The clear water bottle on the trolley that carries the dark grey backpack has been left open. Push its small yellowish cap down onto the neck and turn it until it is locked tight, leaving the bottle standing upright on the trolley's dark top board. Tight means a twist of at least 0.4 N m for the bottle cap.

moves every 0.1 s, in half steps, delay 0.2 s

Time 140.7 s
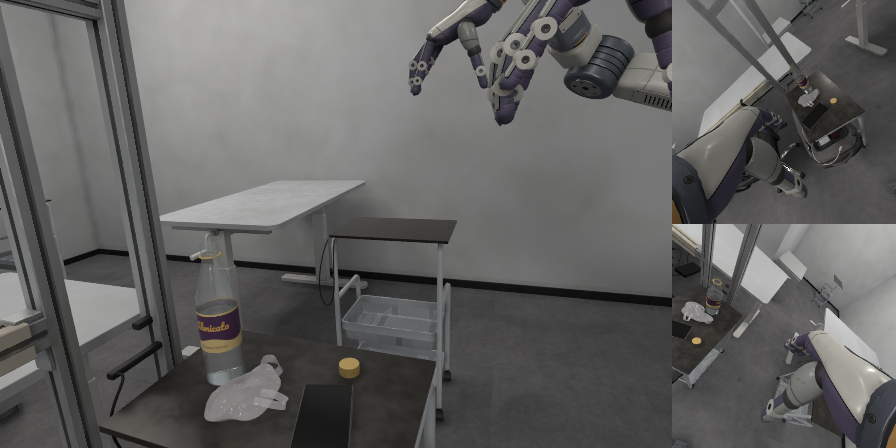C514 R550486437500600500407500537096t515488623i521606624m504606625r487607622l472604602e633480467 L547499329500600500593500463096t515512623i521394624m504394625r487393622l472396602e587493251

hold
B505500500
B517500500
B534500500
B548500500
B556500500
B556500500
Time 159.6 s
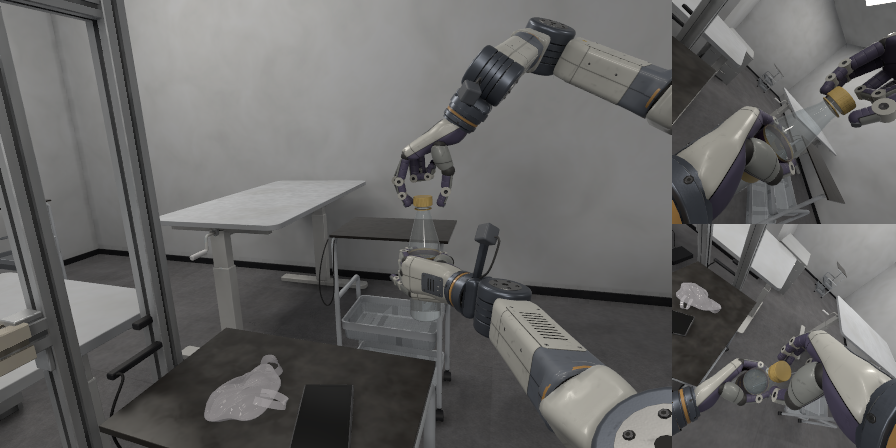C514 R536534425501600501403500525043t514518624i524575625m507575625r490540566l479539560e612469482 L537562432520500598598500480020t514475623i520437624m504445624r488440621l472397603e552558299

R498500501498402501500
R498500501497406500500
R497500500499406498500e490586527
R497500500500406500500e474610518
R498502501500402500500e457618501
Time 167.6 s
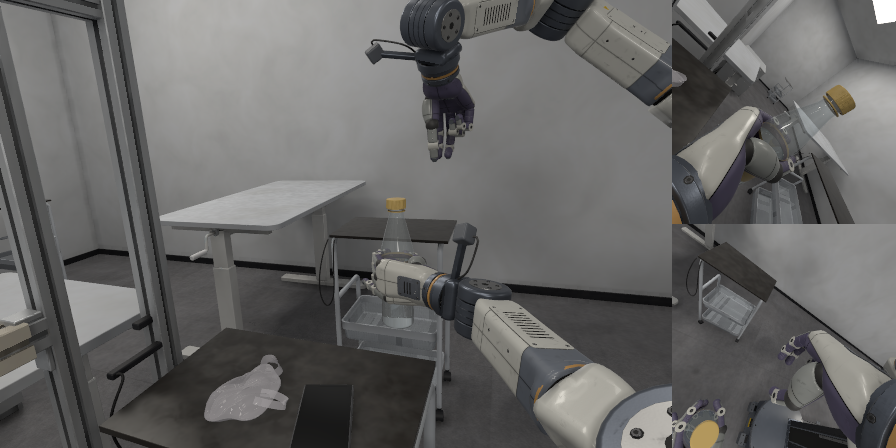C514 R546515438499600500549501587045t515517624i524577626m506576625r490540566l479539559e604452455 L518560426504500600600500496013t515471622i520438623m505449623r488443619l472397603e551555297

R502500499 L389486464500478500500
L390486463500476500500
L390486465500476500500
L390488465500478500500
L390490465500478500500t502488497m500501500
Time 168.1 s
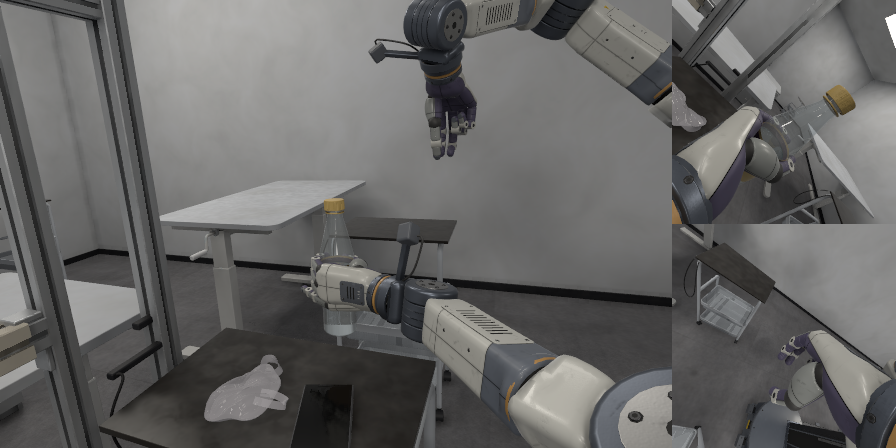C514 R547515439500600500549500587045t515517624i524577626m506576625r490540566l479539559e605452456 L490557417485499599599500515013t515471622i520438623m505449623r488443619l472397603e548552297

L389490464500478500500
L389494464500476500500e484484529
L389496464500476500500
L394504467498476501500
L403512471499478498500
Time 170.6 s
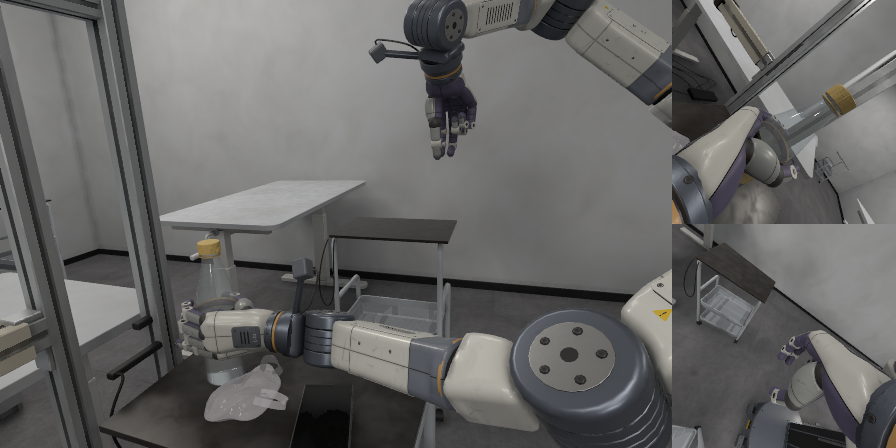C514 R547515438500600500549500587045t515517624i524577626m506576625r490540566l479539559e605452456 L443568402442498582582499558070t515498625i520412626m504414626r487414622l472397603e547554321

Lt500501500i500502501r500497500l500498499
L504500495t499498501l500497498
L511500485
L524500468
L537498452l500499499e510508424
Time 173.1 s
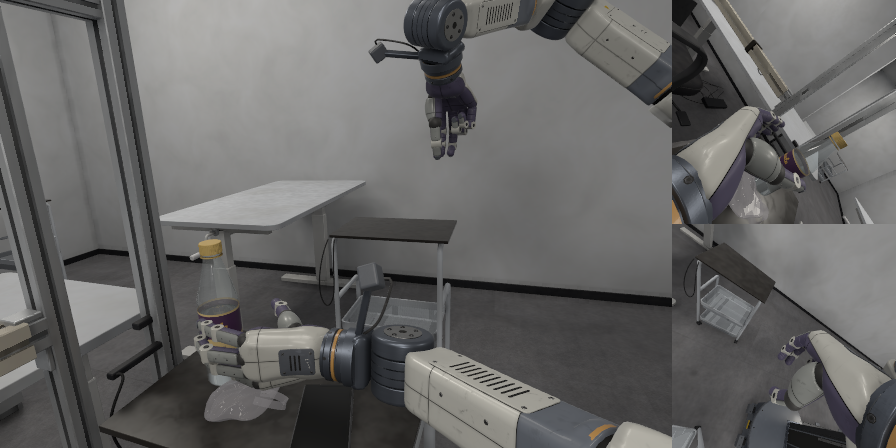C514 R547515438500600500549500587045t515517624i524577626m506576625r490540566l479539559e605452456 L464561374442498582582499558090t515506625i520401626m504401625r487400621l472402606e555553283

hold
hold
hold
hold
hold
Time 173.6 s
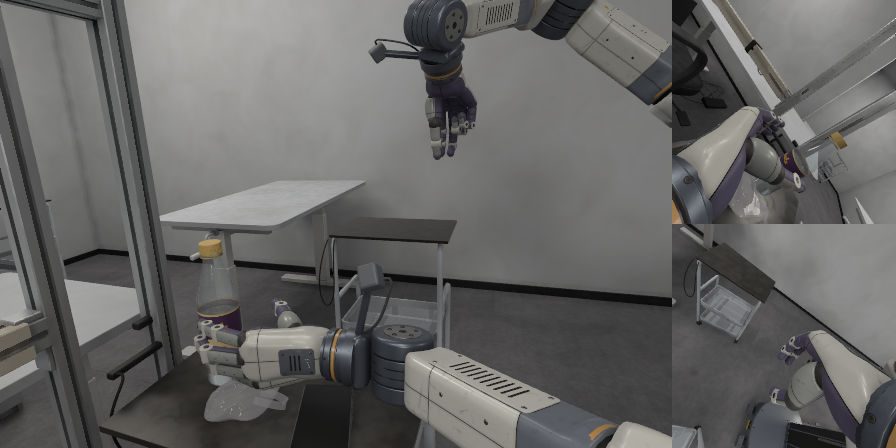C514 R547515438500600500549500587045t515517624i524577626m506576625r490540566l479539559e605452456 L464561374442498582582499558090t515506625i520401626m504401625r487400621l472402606e555553283

done
